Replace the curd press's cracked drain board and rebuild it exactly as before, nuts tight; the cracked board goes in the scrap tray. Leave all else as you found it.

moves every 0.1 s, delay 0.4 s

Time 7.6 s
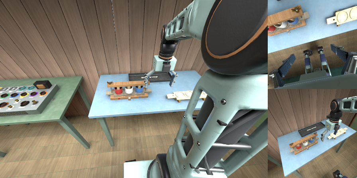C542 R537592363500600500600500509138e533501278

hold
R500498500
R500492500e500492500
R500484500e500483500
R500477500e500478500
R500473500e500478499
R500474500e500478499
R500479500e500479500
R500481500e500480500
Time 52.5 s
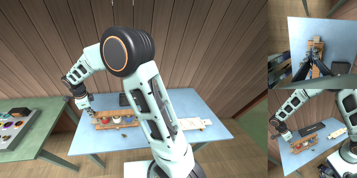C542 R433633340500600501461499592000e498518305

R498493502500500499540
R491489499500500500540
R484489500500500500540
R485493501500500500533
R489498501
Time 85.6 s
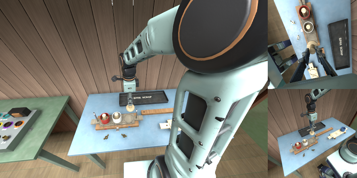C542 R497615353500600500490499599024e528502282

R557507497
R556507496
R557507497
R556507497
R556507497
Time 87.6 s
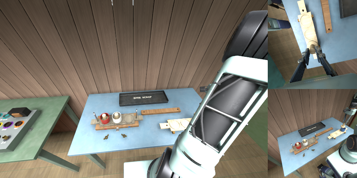C542 R616628347499600500490500599024e560512299

R499500500
hold
hold
R500502500
R500505500
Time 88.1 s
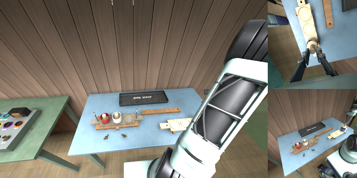C542 R621632346500600500490500600024e564515301

R500510499
R500512499
R500514500
R499517500
R500521500
R500522500
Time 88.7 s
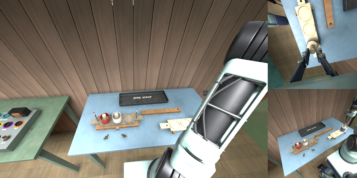C542 R621636346500600500490500600024e565516302

R500520500
R500516500
R500510500
R500506500
hold
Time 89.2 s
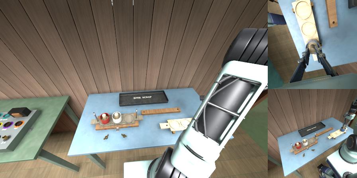C542 R621646346500600500490500600024e568519305

hold
hold
R500501500500500500520
hold
hold
hold
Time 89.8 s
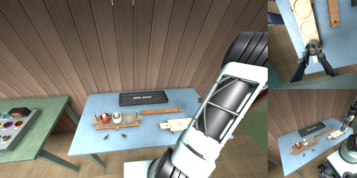C542 R621649346500600500490500600024e570521307

hold
hold
R500498500
R500495500
R499487500
R497477500
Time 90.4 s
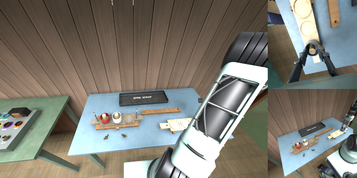C542 R621650346500600500490500600044e570521307

R487473501500500500540
R470478502
R455486502
R449492502
R447495502
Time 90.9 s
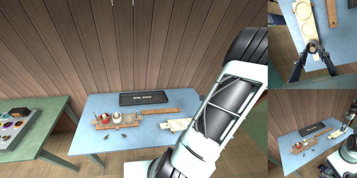C542 R619641346500600500490500600045e565517303

R447495502
R448495502
R447495502
R447495503
R448495503
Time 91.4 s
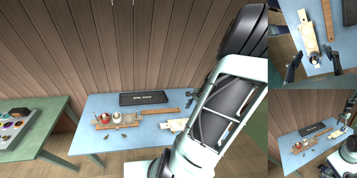C542 R595636347501600500490500600084e553510297

R448495502
R446495502
R447496502
R448496502
R447495502
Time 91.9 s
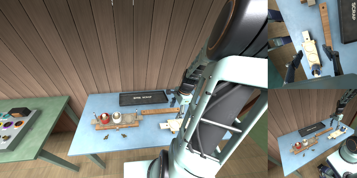C542 R566634348501600500490500600084e542505289

R446494503
R446495502
R447496502
R447496503
R447497503
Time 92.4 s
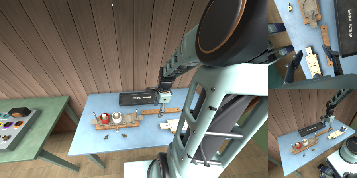C542 R538631349501600500490500600084e534503284

R447500502
R447504502
R447508502
R448513502e479508518
R449517502
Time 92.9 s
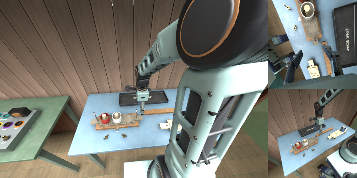C542 R509629349501600500490500600084e529503284

R449519502
R457520502
R467521501
R480519501
R491514500
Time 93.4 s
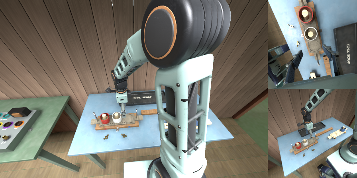C542 R481635350501600499490501600084e519507294

R498507500
hold
hold
hold
R500502500
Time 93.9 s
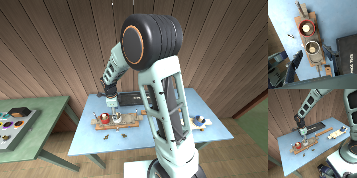C542 R468644350500600500490500599084e509513303

R500505500
R501512500
R501518501
R501520501
R500518500
R500512499
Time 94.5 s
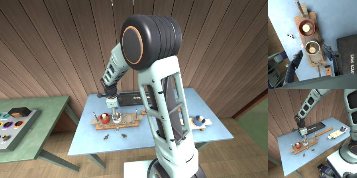C542 R468646350500600500490500599084e508514305

R500507500
hold
hold
R500500500500500500478
hold
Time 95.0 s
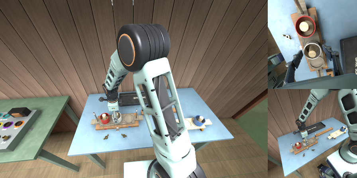C542 R469655350500600500490500600084e506518309

hold
hold
R500500499500500500493
hold
hold
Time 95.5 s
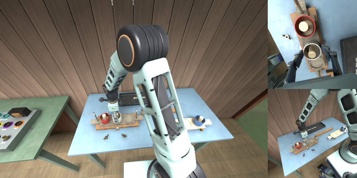C542 R469655351500600500490500600071e506518309

hold
R500497500
R500492500
R500482501
R500472501
R500467500
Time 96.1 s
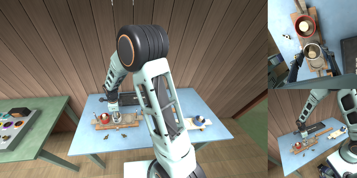C542 R469655350500600500490500600066e506518309

R501465500
R504464500
R509465499500500500500
R524469498
R539476498
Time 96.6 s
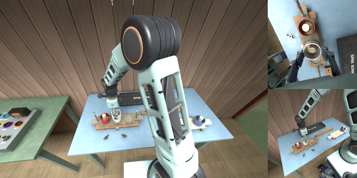C542 R469644350500600500490500599066e510513303

R549480498
R552484497
R552490497
R553495497
R554498497
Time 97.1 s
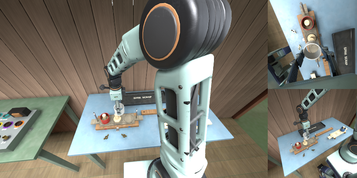C542 R481626350499600500490500599066e522505288

R555501497
R553506497
R552512497
R552515497
R551515498
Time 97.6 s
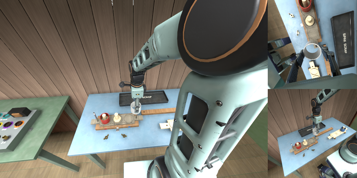C542 R510622349499600500490500599066e530502279

R552516497
R551516497
R551515497
R552515497
R552515497
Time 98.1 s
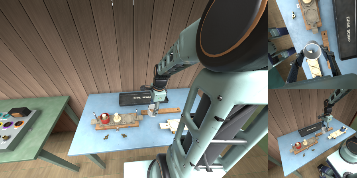C542 R535628347499600500490500599066e533502280

R552516497
R551515497
R552515497e519511522
R551515497500500499500
R549516497
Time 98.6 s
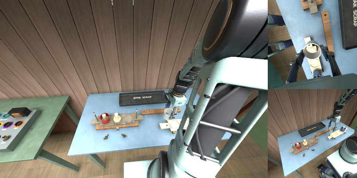C542 R566637346499600500490500599066e542505291

R543517497
R532517498
R517513499
R506509500
hold
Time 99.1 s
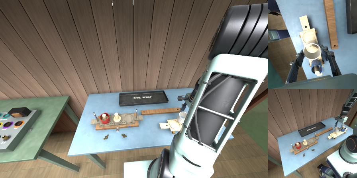C542 R590645345499600500490500600066e552511300

R499501500
hold
hold
R500503500
R500507500
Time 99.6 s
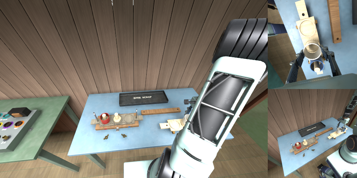C542 R599651344500600500490500600066e558515305

R500511499
R500512499
R500510500
R500507500
hold
hold
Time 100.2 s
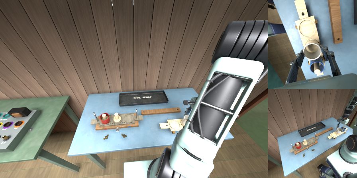C542 R599654344500600500490500600066e560516306

R500501500500500500519
hold
hold
hold
hold
